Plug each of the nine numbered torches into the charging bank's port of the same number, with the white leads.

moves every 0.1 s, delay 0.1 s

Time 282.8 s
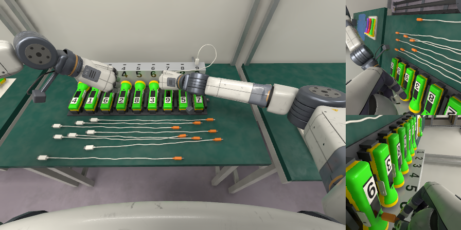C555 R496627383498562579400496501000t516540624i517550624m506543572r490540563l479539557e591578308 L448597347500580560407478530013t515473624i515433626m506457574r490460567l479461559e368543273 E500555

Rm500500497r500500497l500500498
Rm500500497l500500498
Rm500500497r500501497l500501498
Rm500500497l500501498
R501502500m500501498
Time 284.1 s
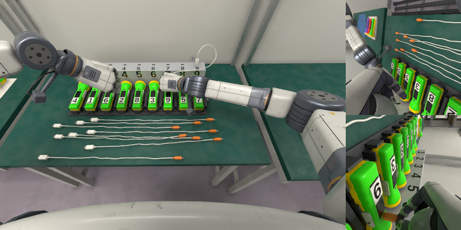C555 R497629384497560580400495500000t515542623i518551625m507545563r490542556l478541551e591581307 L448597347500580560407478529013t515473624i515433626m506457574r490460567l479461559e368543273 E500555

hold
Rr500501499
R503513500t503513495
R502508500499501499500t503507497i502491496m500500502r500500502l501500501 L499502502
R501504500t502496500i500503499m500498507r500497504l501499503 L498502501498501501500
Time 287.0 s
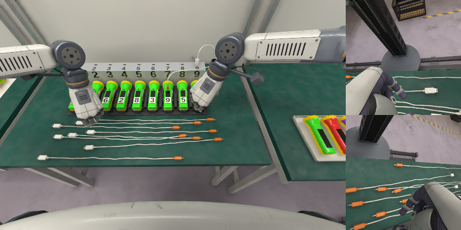C555 R532613338513594532436532431010t515529624i515564626m506544574r490540566l479539560e605535304 L425615324469594513455473585013t515473624i515433626m506457574r490460567l479461559e377541288 E500555

R511508489488488487500 L495511494492508508500
R510510490489488487500 L496511495492508508500
R509512491489488487500 L496512496491508508500
R508513492489487487500 L496512496491508508500
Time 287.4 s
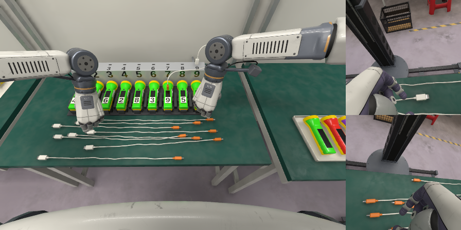C555 R537616333525595520453530417010t515529624i515564626m506544574r490540566l479539560e598535308 L423619322460591507468479592013t515473624i515433626m506457574r490460567l479461559e382541294 E500555

R508513492488487487500 L496512496491508508500
R508513492488488487500 L496512495492507508500
R507513491489488487500 L497514496492507508500
R507514491489488487500 L497516496492508508500
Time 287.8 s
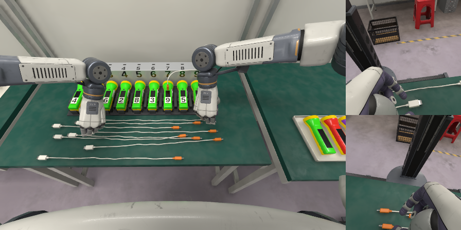C555 R541621329539592510473522406010t515529624i515564626m506544574r490540566l479539560e589538313 L421623320451587501479487597013t515473624i515433626m506457574r490460567l479461559e388544299 E500555

R507517492489488487500e472513510 L498521497492508508500
R507521493489488488500e469516510 L499525498493506507500
R504527495490489489500 L500525499494505505500
R501530498491490490500e473532506 L500521500496504504500e510511506
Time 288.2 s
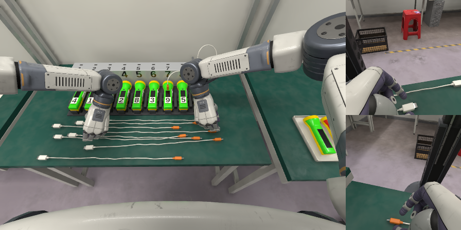C555 R544627326553585504492510401010t515529624i515564626m506544574r490540566l479539560e578543317 L420631319442581497490496599013t515473624i515433626m506457574r490460567l479461559e395549305 E500555

R499526499494493493500e481532503 L500515500498503502500e510509507
R499519499496495495500e489525501 L500510500499502501500e509505505
L500505500499501501500e505503503
R500503500
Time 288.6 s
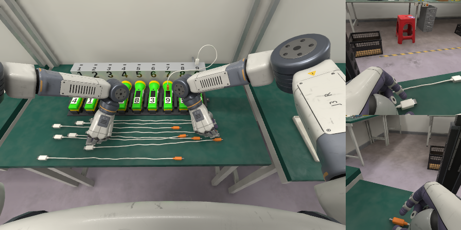C555 R545637325561579502503501400010t515529624i515564626m506544574r490540566l479539560e570555319 L420638319439579497494500600013t515473624i515433626m506457574r490460567l479461559e400553308 E500555

R500500500
hold
hold
R502504498 L499504496
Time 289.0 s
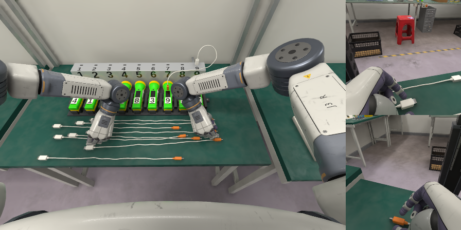C555 R545638325561579503504500400010t515529624i515564626m506544574r490540566l479539560e569556319 L420638319438578496495500600013t515473624i515433626m506457574r490460567l479461559e400554309 E500555

R504509495 L497508492
R506517491499500501500 L494516487
R507522489t500505500i501495500 L492521485t500496500i501506500
R505522491 L494521489
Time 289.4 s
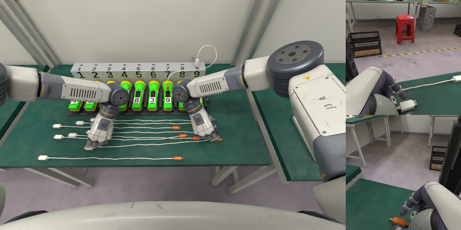C555 R546641323561579502504500400010t515529624i515564626m506544574r490540566l479539560e570558319 L419641316438578497495500600013t515473624i515433626m506457574r490460567l479461559e399555308 E500555

R502516496t500505500i501494500 L497517495
R500509499t500505500i500494500e500509499 L500509499t500497500i500506500
Rt500502500i500495500e502505499 L500504500t500497501i500501500
Rt500504499i501495498l500500499 Lt500501500i500502499
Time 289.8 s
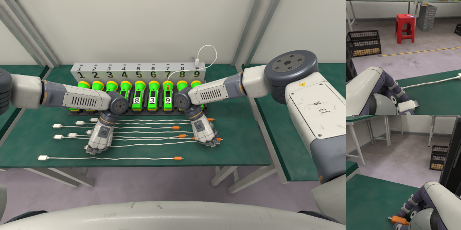C555 R547648321561579502504500400002t516534625i516559626m506544574r490540566l479539560e571563318 L417648313438578496495500600007t515469624i516439626m506457574r490460567l479461559e399559307 E500555

Rt500509497i502491496m501500497r500500498l500500497 Lt500496499i501506498m500500499r500500499
Rt500514495i502488495r500500497 Lt500491497i502511497m500500497r500500497l500500498
Rm500500497 Lt500492497i501509497
Rm500500497r500500497l501500498 Lt500491497i501509497m500500497r500500497l501500497
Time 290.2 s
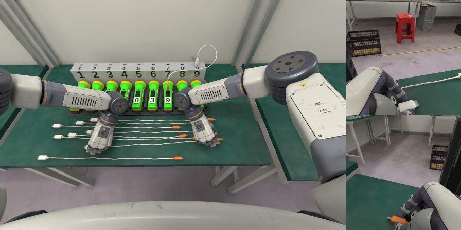C555 R547647321561579502504500400001t516535625i517557625m506544572r490540564l479539558e571563318 L417647313438578497495500600005t516469624i516441625m506456573r490460566l479461559e399559307 E500555

R500499500t501517494i503484494m500500497r500500497l501501498 L500497500501499499500t500488497i501511496m500500497r500500497
R500496500501500501500t501518493i503483493m500500497l501501498 L500492500502498498500t500493498i501506498m500500497l501499498
R501489500501501502500t500515495i502485495m500500497r500500497l500500498 L501480501503497497500m500500497r500500497l500500498e490483495
R501481500502502502500t501509497i500490497m500500497l500500498 L502468501505495495500m500500497r500500497l500500498
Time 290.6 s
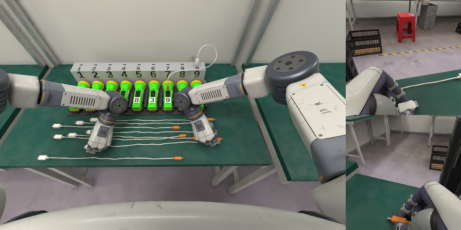C555 R547647321560580502504500400000t515536624i517557625m506544568r491540561l479540555e571562318 L417646313439579497493499600005t515469624i516441625m506456569r490460562l479460556e397558306 E500555

R502473501503503503500t501507498i500492497m500500497r500500497l500500498 L508457505508492493500m500500497l500500498
R503465502505505505500m500500497r499501498l500501498 L516451511511490490500m500500497r500499497l500499498
R505460505506507507500e529468494 L524450517512489489500e487471488
R508458508507509508500m500501498l500501499e533466490 L529452521512488489500m500499497r500499498l500499498
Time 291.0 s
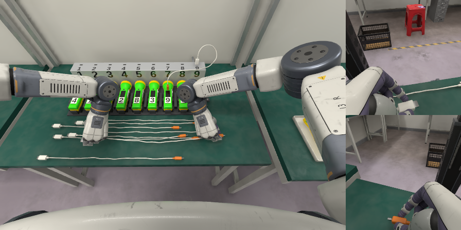C555 R548638321557582504500504400001t514535624i516558625m506544565r491540558l479540553e578555317 L420632315447585500484490598005t515469624i516441625m506456566r490460559l478460553e390548301 E500555

R510458510508509509500t502508498r500501499l500501499e533467488 L533454523512488489500r500499498
R511460511509509509500 L533455523512488488500l500499499
R511462511509510509500 L533456523513489488500r500499499
R511462511508510509500r500502499 L533457523513489488500t500491498i501509497r500498499
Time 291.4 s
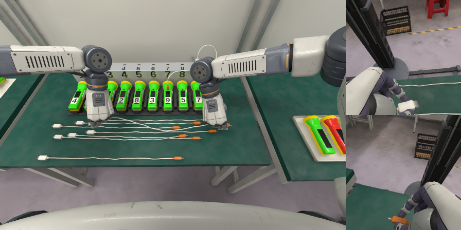C555 R551622325547588507487515402002t515535624i516557625m506545563r490541557l478542552e591543312 L433614324460591507466478592006t515469624i516441625m506455563r490458557l478459551e388539298 E500555

R512464512508510509500 L535460523513488488500t500493498i501507498
R512467512508509509500 L536462525513488488500t500492498i501508498e505486501
R512471513509509509500 L538468526513488489500t501492498e507487503
R512473514509509509500 L540472527513488488500t501493499i501507498e509489505
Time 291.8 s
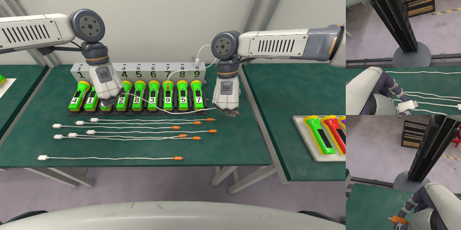C555 R555608330538592511472523407002t515535624i516557625m506545563r490543556l478542551e603536305 L447598334473595518448470580006t515468624i516441625m506455563r490457556l478458551e388534298 E500555

R512477515509510509500 L542478528513488488500t501492498i501508497e511492507
R511481516508510509500 L544482529513488488500t501491497i501510496e513494509
R511485517508509509500 L546488530513489488500t501488496i502511496e515496511
R512489518509509509500 L547494531513489488500t501487496i502513496e517499513
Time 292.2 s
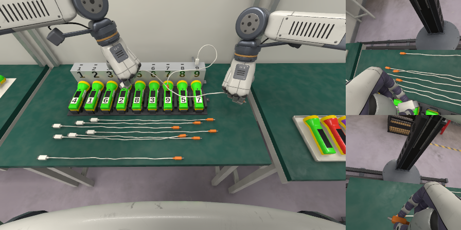C555 R559598336528594519457530415002t515535624i516557625m506545563r490543556l478542551e612533298 L464588345484594531431467565006t515468624i516441625m506455563r490457556l478458551e393530301 E500555

R512492519509509509500 L548498532513488488500t502485495i503514495e519501514
R512496519509510509500 L549502532513488488500t502483495i503516494e522502515
R512499520509510509500 L549503533513489488500
R512502521509509509500 L549505534513489488500i502517494
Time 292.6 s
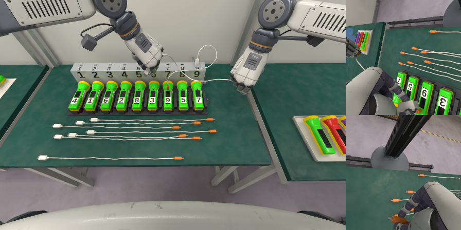C555 R563595343519594527443533425002t515535624i516557625m506545563r490543556l478542551e618534292 L483586357493589544417470547005t515468624i517441625m506455563r490457556l478458551e401529306 E500555

R512504522509509509500e511506489 L546507537513489489500i502517493
R511506522509509510500e511505488 L542511540513489489500
R511506522509510510500e511508488 L536515544513489489500
R511506521509509509500e510509489 L528518548513490489500
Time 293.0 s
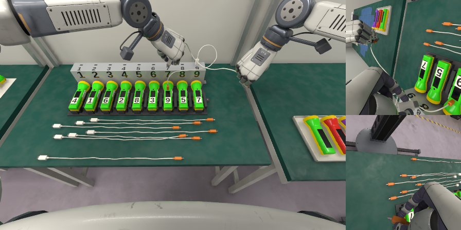C555 R568596352512593536430533437002t515535624i516557625m506545563r490543556l478542551e622536287 L501588372498582558407477530005t515468624i516442625m506455563r490457556l478458551e412532312 E500555

R511506521509509509500 L521521552512490490500
R511506521509509509500 L514523554511491491500e527524512
R511506521509509509500 L510526552510491492500e527525510
R511506521509509509500 L508528549510492492500e526529508
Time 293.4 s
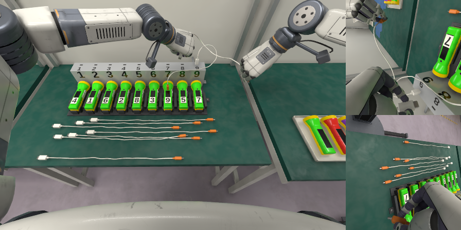C555 R572598360506589546419531450002t515535624i516557625m506545563r490543556l478542551e626540284 L511594392500572569402487514005t515468624i516442625m506455563r490457556l478458551e423539318 E500555

R509505518508508508500 L506532540509493493500t503483494e525530507
R508504515506507507500 L503535528508494494500
R505503511505505505500 L500533517506495496500
R503502507503503503500 L499527509504497497500
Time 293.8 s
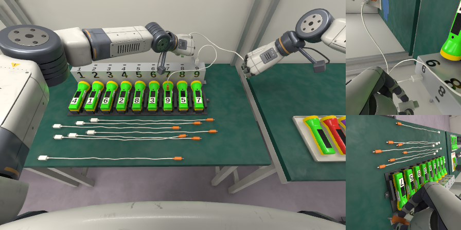C555 R576601368502584554411526463002t515535624i516557625m506545563r490543556l478542551e628543281 L514605408500564577400496503005t515468624i516442625m506455563r490457556l478458551e432550320 E500555

R502501504502502502500 L499516505t502488496i502511496
L499508501501499499500t501493498i500507498
L500502500501499500500
hold
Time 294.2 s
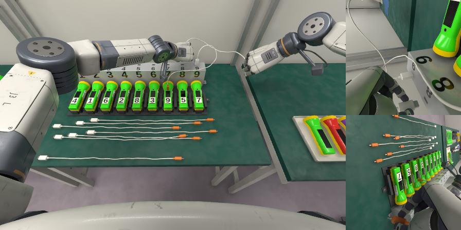C555 R577601370501582557409524467002t515535624i516557625m506545563r490543556l478542551e629545280 L514612410499562579400499500005t515468624i516441625m506455563r490457556l478458551e434555320 E500555

L500500500i501508498
hold
Rt500509497
hold
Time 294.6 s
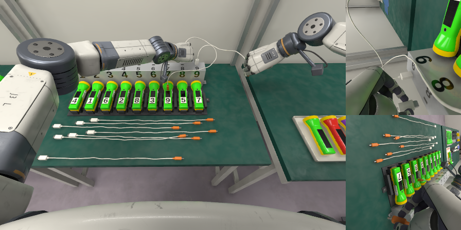C555 R577601370501582557409524467002t515535624i516557625m506545563r490543556l478542551e629545280 L514613410499561579400499499005t516468624i516440626m506455563r490457556l478458551e434556320 E500555

L500503500501501499500
L500505500
L500508500502501498500
L500509500502500498500
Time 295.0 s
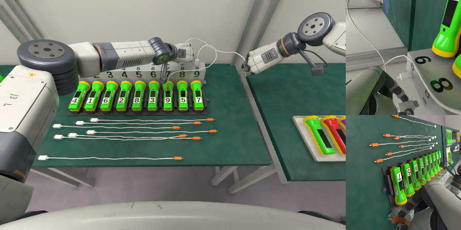C555 R577601370501582557409524467001t515535624i516558625m506545563r490543556l478542551e629545280 L514614410500561580400500500005t516468624i516440626m506455563r490457556l478458551e434556320 E500555

L500510499
L500509500501500499500
L499506501500500499500
L499505501499500498500
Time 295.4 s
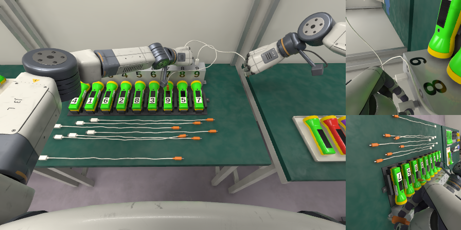C555 R577601370501582557409524467001t515535624i516558625m506545563r490543556l478542551e629545280 L514617410501559581400502500005t516468624i516440626m506455563r490457556l478458551e433561319 E500555

L499503501496499499500i501510497e506488502
L499503503493499499500t502491498i502512496
L498502504494499500500t502488497i502514495
L497503503499499500500t503486496i503516494e501498500
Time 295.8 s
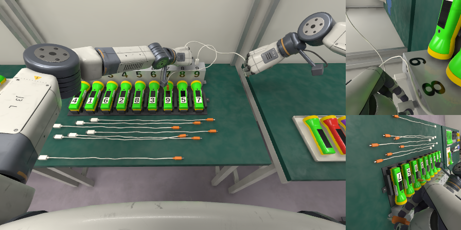C555 R577601370501582557409524467001t515535624i516558625m506545563r490543556l478542551e629545281 L514617411502562578400504500005t515468624i516441626m506455563r490457556l478458551e435558320 E500555

L499505498504500500500t503484495i503517493e496503500
L503507494506501500500i503518493e493513498
L502506495507501500500e487530494
L499504499503500500500e492521496
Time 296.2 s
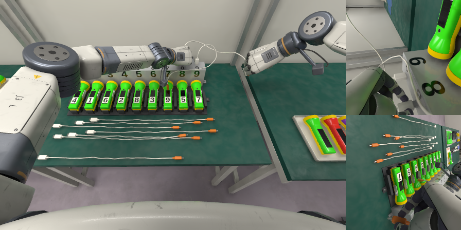C555 R577600370501582557409524467001t515535624i516558625m506545563r490543556l478542551e629544281 L514617410502560580400504500004t514467624i516441625m506455563r490457556l478458551e434559320 E500555

L497502503498499500500
L497501504496499500500
hold
hold
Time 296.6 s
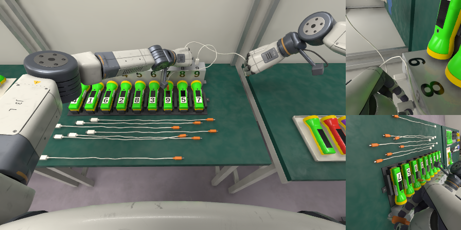C555 R577601370501582557409524467001t515535624i516558625m506545563r490543556l478542551e629545281 L514618410502559580400504500004t514468624i516441625m506455563r490457556l478458551e433561320 E500555

hold
hold
hold
hold
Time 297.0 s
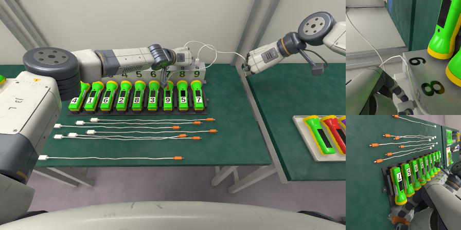C555 R577601370501582557409524467001t515535624i516558625m506545563r490543556l478542551e629545281 L514617411502560580400505499005t515468624i516441625m506455563r490457556l478458551e434560320 E500555

hold
hold
L499504502497499500500
L499505503495497500500e509493502
